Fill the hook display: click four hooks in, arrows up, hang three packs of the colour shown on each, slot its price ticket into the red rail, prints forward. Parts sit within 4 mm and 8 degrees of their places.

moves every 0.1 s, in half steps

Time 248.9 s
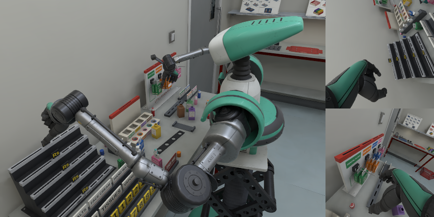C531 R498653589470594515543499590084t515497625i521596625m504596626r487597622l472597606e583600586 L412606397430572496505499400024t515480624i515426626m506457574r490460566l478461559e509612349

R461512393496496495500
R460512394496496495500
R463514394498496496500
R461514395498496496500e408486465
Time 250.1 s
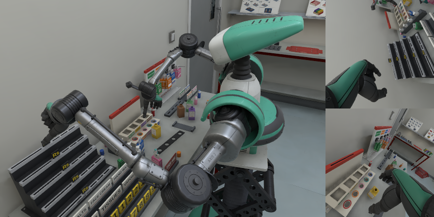C531 R475662521480598509537499593084t515497625i521596625m504596626r487597622l472597606e530586552 L412606397430572496505499400024t515480624i515426626m506457574r490460566l479461559e510612349

R463514397497496498500
R464518402498496496500
R466532422498498496500
R471546443
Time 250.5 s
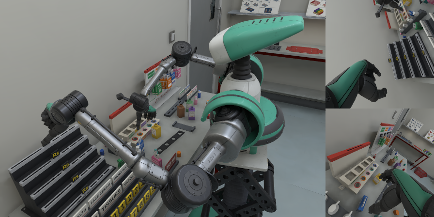C531 R469666503482598508536499593084t515497625i521596625m504596626r487597622l472597606e520591534 L412606397430572496505499400024t515480624i515426626m506457574r490460566l478461559e510612349

R479558471497498500500
R484560491
R492546501e494536498
R496530502
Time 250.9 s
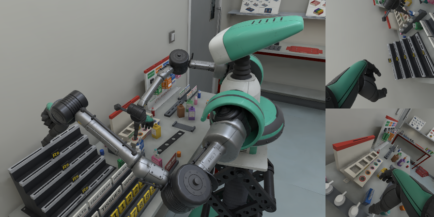C531 R465678500482598506535500594084t515497625i521596625m504596626r487597622l472597606e517599529 L412606397430572496505499400024t515480624i515426626m506457574r490460566l478461559e510612349

R499514502
hold
hold
hold
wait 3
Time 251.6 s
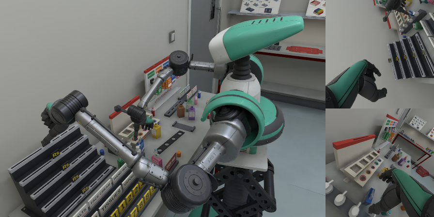C531 R465679500482598506535500594084t515497625i521596625m504596626r487597622l472597606e517601529 L412606397430572496505499400024t515480624i515426626m506457574r490460566l478461559e510612349

R497524500500496500500t500504500i500495500m500495500r500495500l501485503e497524500
R496548499500494500500t500510500i500489500m500490500r500490500l501480503e498548503
R493568500500492500500t500510500i500489500m500489500r500489500l500483502e497568500
R492568501500492500500t500510500i500489500m500488500r500489500l500493500e502570501
